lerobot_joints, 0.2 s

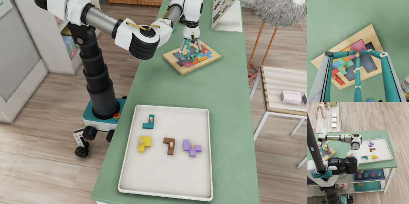R joints 71 16 -89 97 70 -88 -81, 535 55 854, 0 0 -100, -95 30 0, 14, tips 0 -15 198, 11 6 198, -11 7 198. Torso joints 411. Base. Camera 573 -977 1660, -15 65 -75, 98 19 -3
{"j1.pos": 70.8, "j2.pos": 16.1, "j3.pos": -89.2, "j4.pos": 96.7, "j5.pos": 70.4, "j6.pos": -87.6, "j7.pos": -81.5, "grip.pos": 8, "thumb_x.pos": 0.0, "thumb_y.pos": -14.5, "thumb_z.pos": 198.1, "index_x.pos": 11.1, "index_y.pos": 6.4, "index_z.pos": 198.0, "middle_x.pos": -11.2, "middle_y.pos": 6.6, "middle_z.pos": 198.3, "t1.pos": 411.0, "forward.pos": 0.0, "left.pos": 0.0, "turn_left.pos": 0.0}

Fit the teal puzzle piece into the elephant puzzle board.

{"j1.pos": 71.4, "j2.pos": 16.3, "j3.pos": -88.8, "j4.pos": 97.2, "j5.pos": 70.9, "j6.pos": -88.2, "j7.pos": -81.2, "grip.pos": 20, "thumb_x.pos": 0.0, "thumb_y.pos": -24.9, "thumb_z.pos": 199.0, "index_x.pos": 21.1, "index_y.pos": 12.1, "index_z.pos": 199.0, "middle_x.pos": -21.2, "middle_y.pos": 12.4, "middle_z.pos": 199.3, "t1.pos": 411.2, "forward.pos": 0.0, "left.pos": 0.0, "turn_left.pos": 0.0}
